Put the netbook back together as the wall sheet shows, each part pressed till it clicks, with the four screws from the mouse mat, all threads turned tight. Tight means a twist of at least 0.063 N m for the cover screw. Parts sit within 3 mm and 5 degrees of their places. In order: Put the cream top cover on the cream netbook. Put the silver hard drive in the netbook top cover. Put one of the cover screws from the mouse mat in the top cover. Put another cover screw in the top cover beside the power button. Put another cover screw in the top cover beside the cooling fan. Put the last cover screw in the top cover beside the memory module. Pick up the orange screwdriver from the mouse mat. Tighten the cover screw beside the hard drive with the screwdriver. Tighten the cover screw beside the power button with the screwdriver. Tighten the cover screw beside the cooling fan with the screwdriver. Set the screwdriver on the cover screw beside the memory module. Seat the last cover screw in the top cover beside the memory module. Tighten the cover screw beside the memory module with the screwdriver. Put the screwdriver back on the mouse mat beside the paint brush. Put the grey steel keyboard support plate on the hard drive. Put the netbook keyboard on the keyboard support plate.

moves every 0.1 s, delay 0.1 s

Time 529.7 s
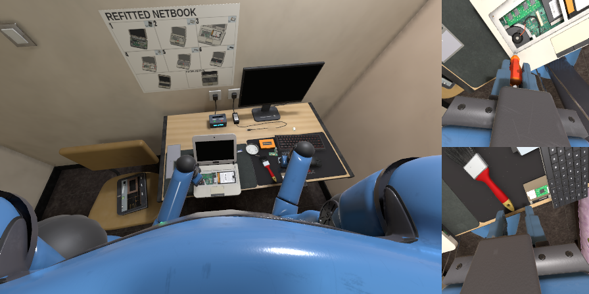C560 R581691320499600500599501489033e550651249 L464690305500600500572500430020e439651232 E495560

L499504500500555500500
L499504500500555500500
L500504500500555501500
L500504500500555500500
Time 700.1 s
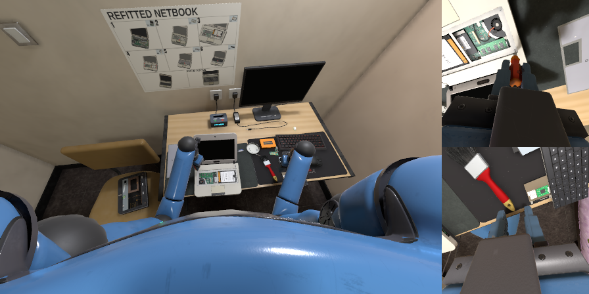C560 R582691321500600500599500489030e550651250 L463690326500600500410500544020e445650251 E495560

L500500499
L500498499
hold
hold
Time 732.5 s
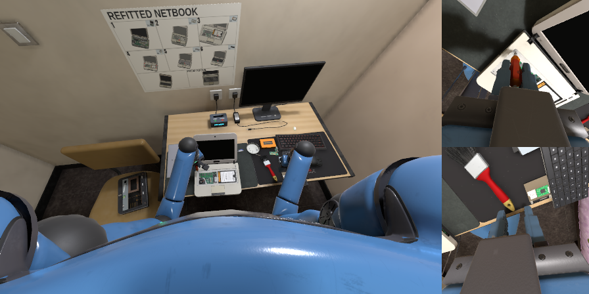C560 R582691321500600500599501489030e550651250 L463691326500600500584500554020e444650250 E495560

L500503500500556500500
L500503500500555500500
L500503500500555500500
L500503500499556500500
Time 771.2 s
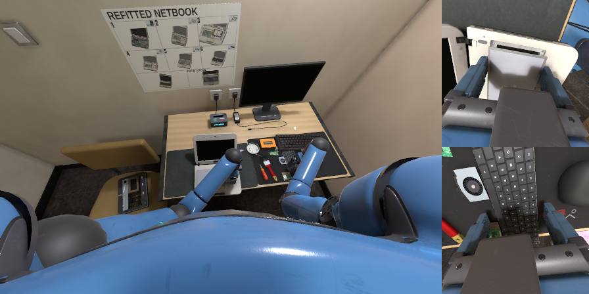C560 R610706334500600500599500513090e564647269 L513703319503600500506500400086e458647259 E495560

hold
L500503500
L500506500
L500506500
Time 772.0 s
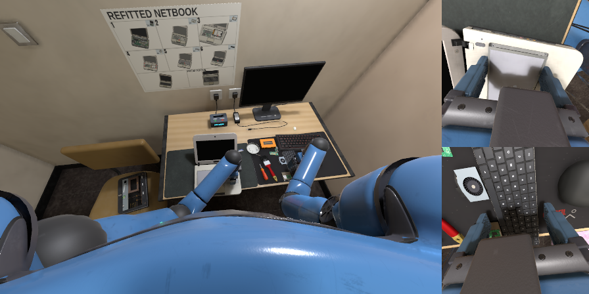C560 R610706334500600500599500513090e564647269 L513707319503600500506500400086e458647259 E495560

L500500500500499500500
hold
hold
L500499500500500500510
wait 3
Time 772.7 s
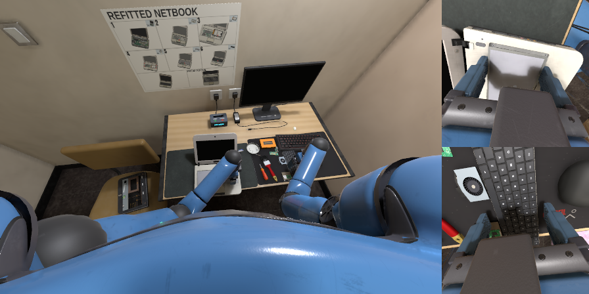C560 R610706334500600500599500513090e564647269 L513707319504600500507500400086e458647259 E495560

hold
hold
hold
hold
L494499499500500500464
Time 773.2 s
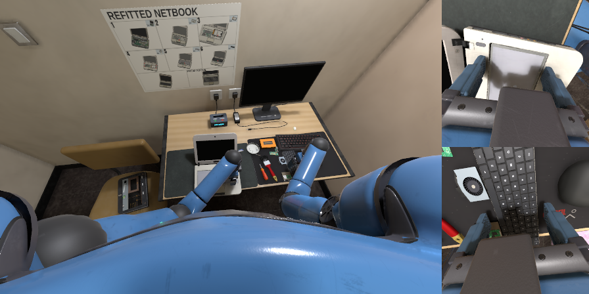C560 R610706334500600500599500513090e564647269 L513707319504600500507500400094e458647259 E495560

L487497499
L478498498500500501500
L472500497500500502500
L469500497500500502500
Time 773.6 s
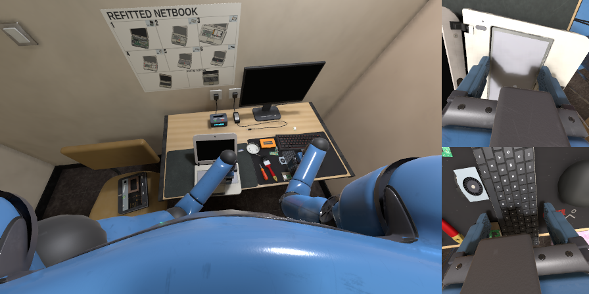C560 R610706334500600500599500513090e564647269 L505706319503600500507500400074e455648256 E495560

L470500498500500502500
L480501498
L490502499500500501500
hold
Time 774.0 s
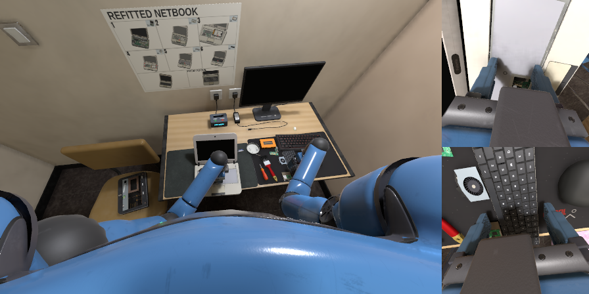C560 R610706334500600500599500513090e564647269 L495706318501600500507500400058e450650252 E495560

hold
hold
L500500500
hold
L500501500
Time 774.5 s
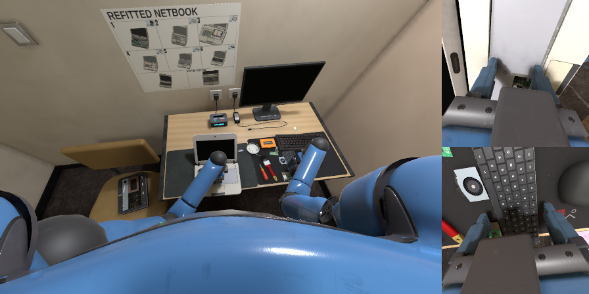C560 R610706334500600500599500513090e564647269 L495707318500600500507500400058e450650251 E495560

L500502500
L500503500
L500504500
L500505500
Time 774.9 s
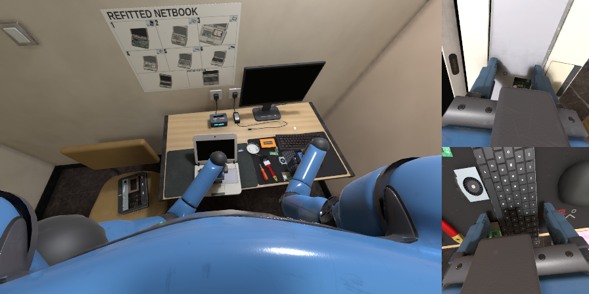C560 R610706334500600500599500513090e564647269 L494708318500600500507500400058e450650251 E495560

L500506500
L500507500
L500508500
hold
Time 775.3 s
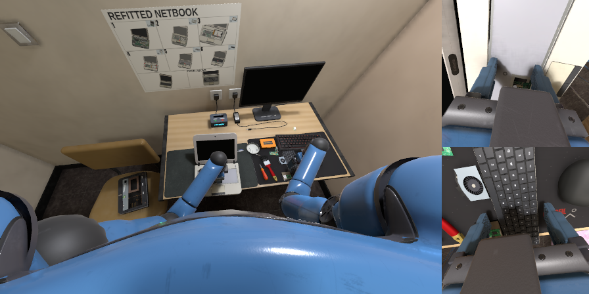C560 R610706335500600500599500513090e564647270 L495708319500600500507500400058e450650252 E495560

hold
R500510502 L500500500
R500519503 L498492500
R501518503 L489483498499496500500
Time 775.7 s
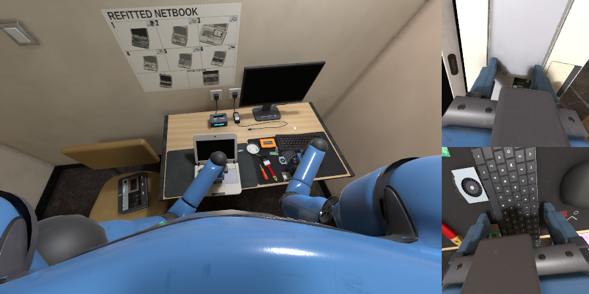C560 R610709334500600500599500513090e564647269 L494708318500600500507500400058e450650252 E495560

R501512501 L477478495498490500500
R500505499 L463481492497484499500
L451487489496480499500
L447492486496478500500
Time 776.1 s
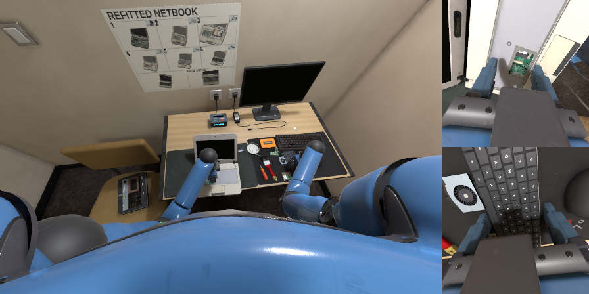C560 R610714335500600500599500513090e565647270 L482699316502600497525496403058e446651248 E495560

L447494485497476501500
L447493483499475502500
L447493481501474502500
L448493479501473503500
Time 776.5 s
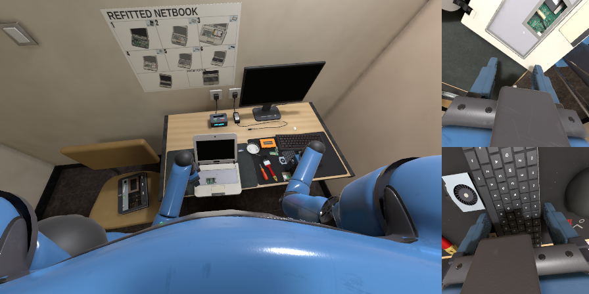C560 R610714335500600500599500513090e565647270 L458696309503600495558494419058e441651236 E495560

L448493479501472503500
L448493480502470503500
L450493481502470503500
L460494484502475502500
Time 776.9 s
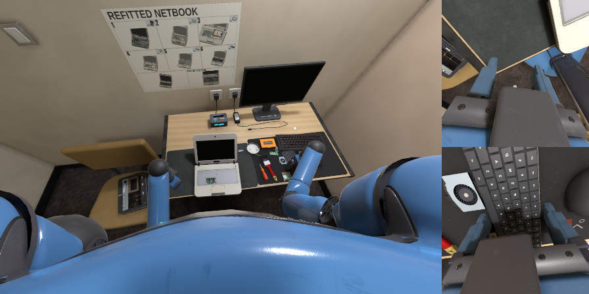C560 R610714335500600500599500513090e565647270 L436693300502600498587497452058e443650224 E495560

L473495489501483502500
L486498494500491502500
hold
L499500500
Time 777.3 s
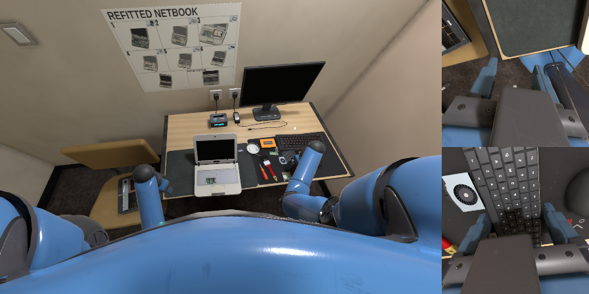C560 R610714335500600500599500513090e565647270 L426691296501600500596499472058e448649221 E495560

hold
R500500500501500500492
hold
R500500500500500500500
hold
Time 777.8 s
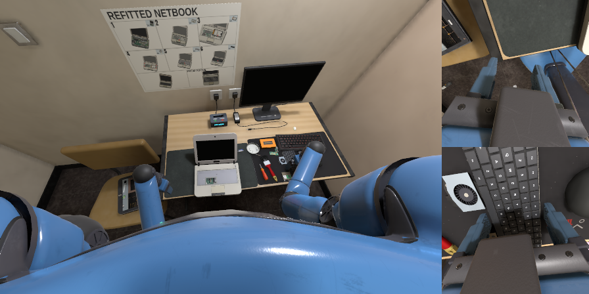C560 R610714335500600501599500513090e564647269 L425691296500600500596500472058e447649220 E495560

R500500500500500500492
hold
hold
hold
R500500498500500500492
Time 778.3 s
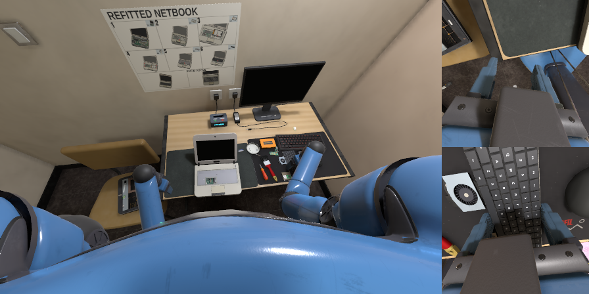C560 R610714335500600500599500513081e564647269 L425691296500600500596500472058e447649220 E495560

R500499496
R501494494
R501488495
R499481497
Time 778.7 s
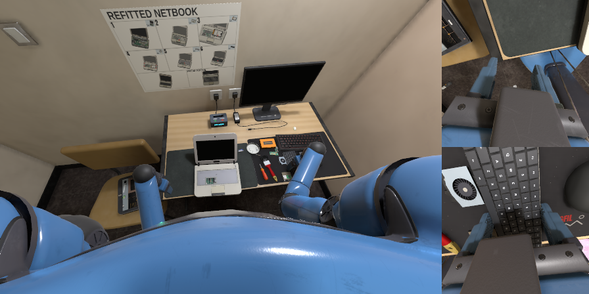C560 R610712333500600500599500513080e564647268 L425691296500600500596500472058e447649220 E495560

R494477498500498500500
R477479496500493500500
R459485493499487501500
R448489490499484501500
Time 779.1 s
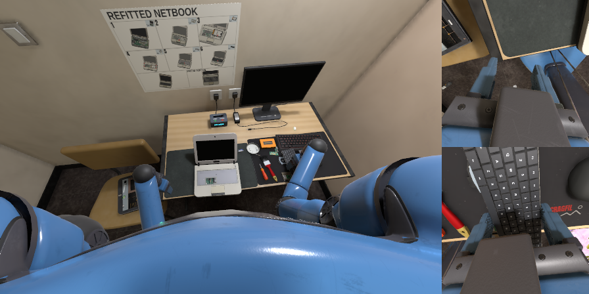C560 R603703331500600500598500520080e561649265 L425691296500600500596500472058e447649220 E495560

R444491489499482501500
R443494488498480500500
R444497488498478500500
R444497487498477501500
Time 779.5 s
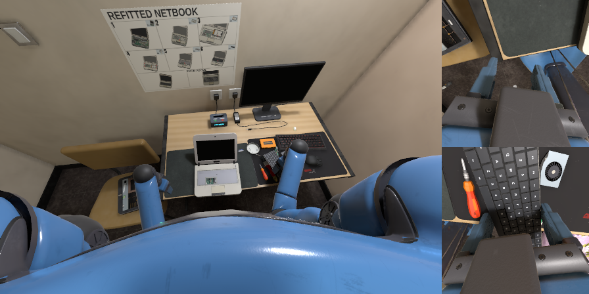C560 R579700327501600498588500547080e552651255 L425691296500600500596500472058e448649221 E495560

R444496487498477502500
R444496487499475502500
R443495488499474502500
R443496491500475502500
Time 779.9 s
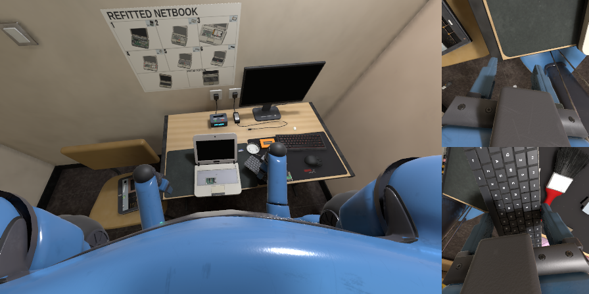C560 R554698321501600496565502576080e549651245 L425691296500600500596500472058e447649220 E495560

R443497493500475502500
R442500495500476502500
R441502497500478502500
R441504499501479502500
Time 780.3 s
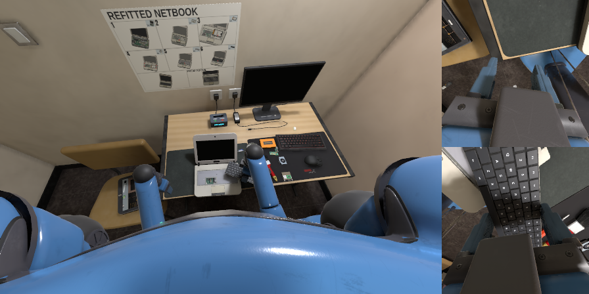C560 R529698318501600496533503594080e550651244 L425691296500600500596500472058e447649221 E495560

R442504500501481502500
R442503500501482501500
R443503500502484501500
R453506499502488501500
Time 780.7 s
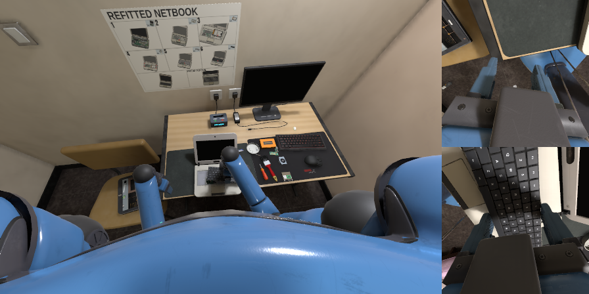C560 R504699318501600498505501600080e547651251 L425691296500600500596500472058e447649220 E495560

R466509499501491502500
R482510500
R495509500
R500505500500500500500
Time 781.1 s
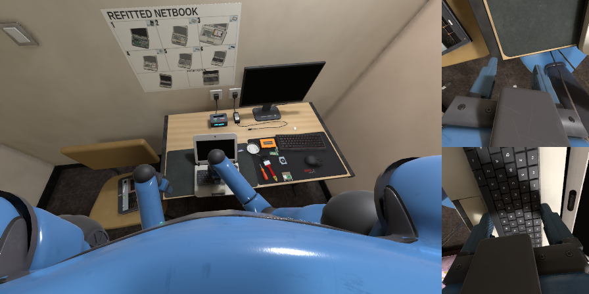C560 R492703318499600500494500600080e543650256 L426691296500600500596500472058e448649220 E495560

hold
hold
hold
hold
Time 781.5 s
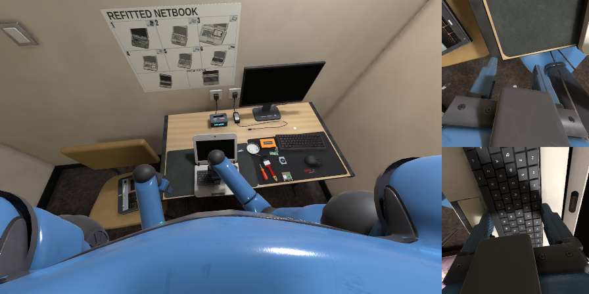C560 R492704318500600500494500600080e543650256 L425691296500600500596500472058e448649220 E495560

R499503500
R498506500501499500500
R499506500
R500505500
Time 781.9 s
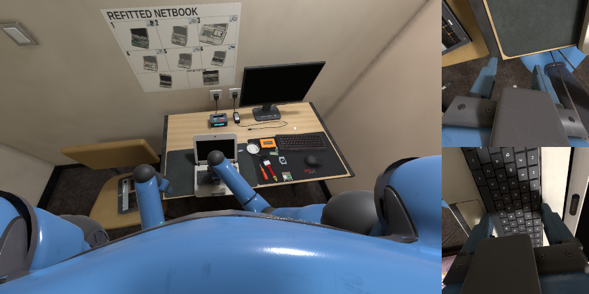C560 R491706318500600500493500600080e542650256 L425691296500600500596500472058e447649220 E495560

hold
hold
hold
R500499499
R500499499499501500500
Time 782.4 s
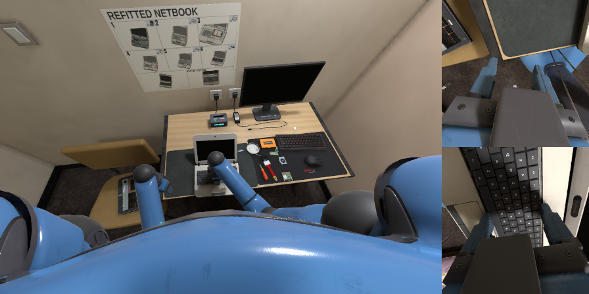C560 R491707318500600500493500600080e543650256 L425691296500600500596500472058e447649220 E495560

R500500499
hold
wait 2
R500499500500500500510
R500499500500500500508
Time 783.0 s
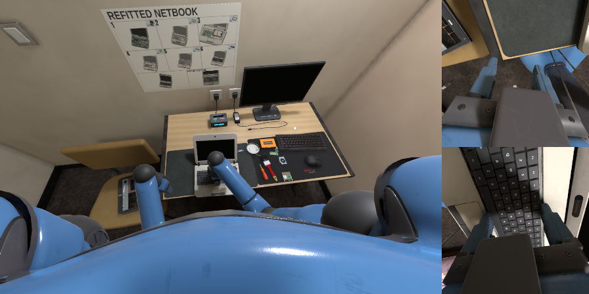C560 R491707317500600500494500600080e543650256 L425691296500600500596500472058e447649220 E495560

hold
hold
hold
hold
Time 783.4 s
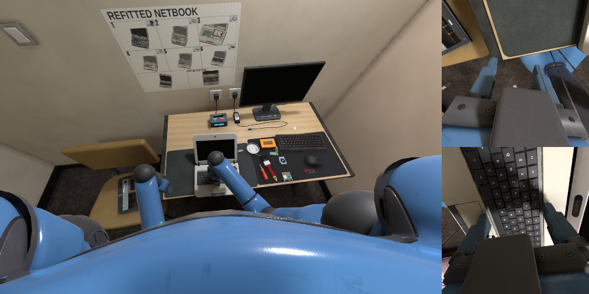C560 R491707317500600500494500600088e543650256 L425691296500600500596500472058e447649220 E495560

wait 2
R501498500
R502496500501499500500
R501496500
hold
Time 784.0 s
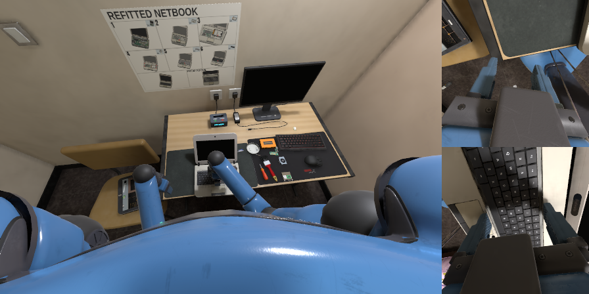C560 R492706317500600500493500600088e543650256 L425691296500600500596500472058e448649220 E495560

R500500500
hold
R500500500500500500460
R500500500500500500460
R500500500500500500460
hold
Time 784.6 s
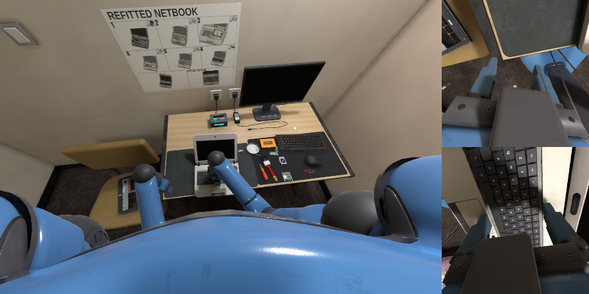C560 R492706317500600500493500600088e543650256 L425691296500600500596500472058e447649220 E495560

R500499500500500500460
R500499500500500500470
hold
hold
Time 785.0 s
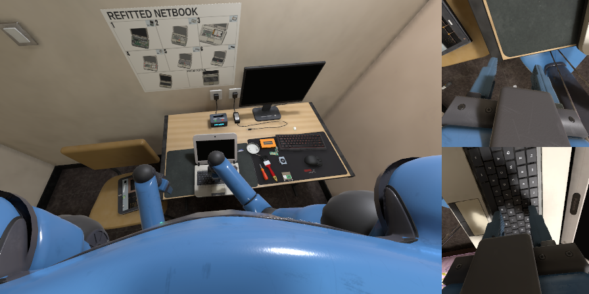C560 R492705317500600500493500600041e543650256 L425691296500600500596500472058e447649220 E495560

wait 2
R500502500500501500500
R500503500
R500503500
R500503500
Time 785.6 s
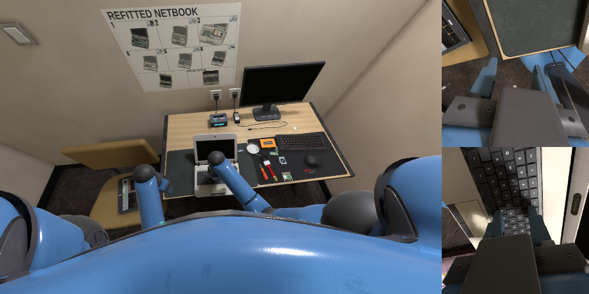C560 R492706318500600500494500600042e543650256 L425691296500600500596500472058e447649220 E495560

hold
R500501499
R500502499499500499500
hold
hold
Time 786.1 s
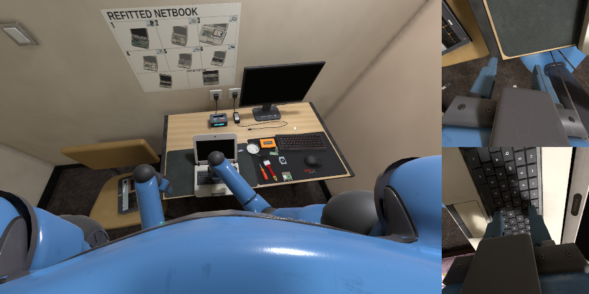C560 R492707318500600500494500600042e542650256 L425691296500600500596500472058e447649221 E495560

R500494499
R503488499500501501500
R514485500498505501500
R528485499496510501500
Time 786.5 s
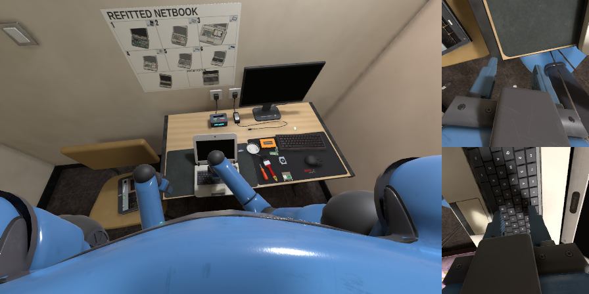C560 R492704317500600500495500600042e543650256 L425691296500600500596500472058e448649220 E495560

R540488497496515502500
R548492495496518501500
R551494493497519500500
R551493492499519498500
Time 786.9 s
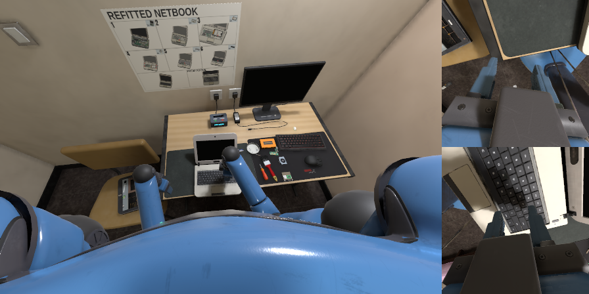C560 R508699316497600494516506599042e548651250 L425691296500600500596500472058e448649220 E495560

R550493490501520497500
R550493488501521497500
R551493488501523498500
R551492488502524498500
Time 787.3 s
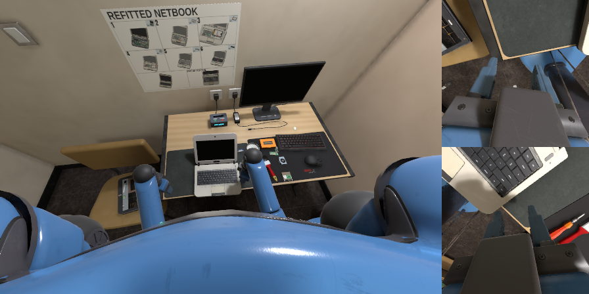C560 R531696312497600495545506589042e552650238 L425691296500600500596500472058e448649220 E495560

R551492488502525497500
R549493489502525497500
R538494491501521497500
R526496493501515498500
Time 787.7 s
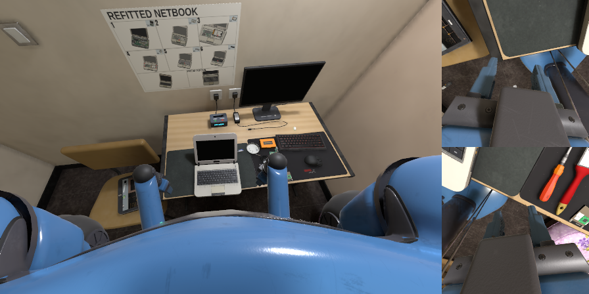C560 R553692307498600499575502567042e548649229 L425691296500600500596500472058e447649221 E495560

R514498497501507498500
hold
R501500500500500499500
hold
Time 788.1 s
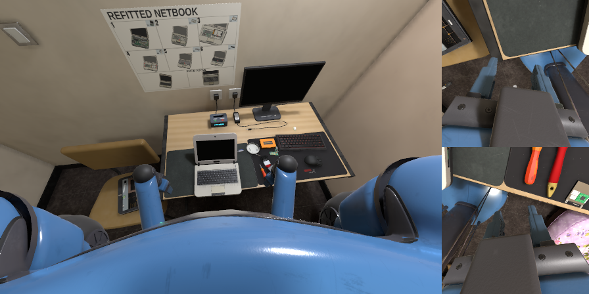C560 R560691305500600500583500556042e545649228 L425691296500600500596500472058e447649221 E495560

hold
hold
hold
hold
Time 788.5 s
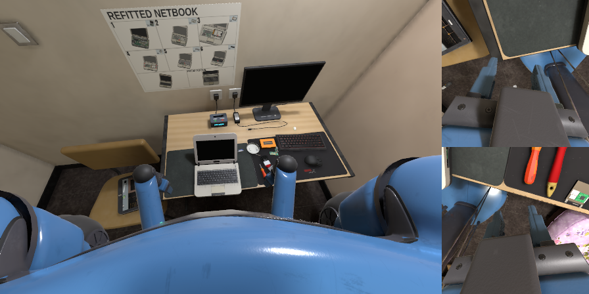C560 R560691304500600500583500556042e545649227 L425691296500600500596500472058e447649221 E495560

hold
hold
hold
hold
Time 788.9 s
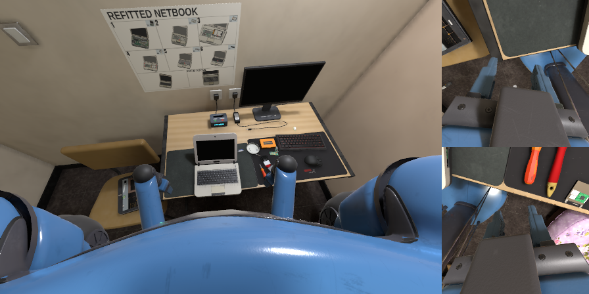C560 R560691304500600500583500556042e545649227 L425691296500600500596500472058e447649220 E495560

done
